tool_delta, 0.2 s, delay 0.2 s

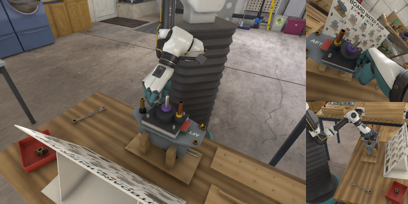R 23 369 464, 0 100 0, -67 0 -74, 1, tips 17 35 106, 18 59 107, 7 43 71, -10 40 63, -21 39 57. Base. Camera 562, 1 61 79, 100 -1 0

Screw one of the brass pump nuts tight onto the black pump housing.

R502499500500500554501t500499500i500501500m500500500r500500500l500500499
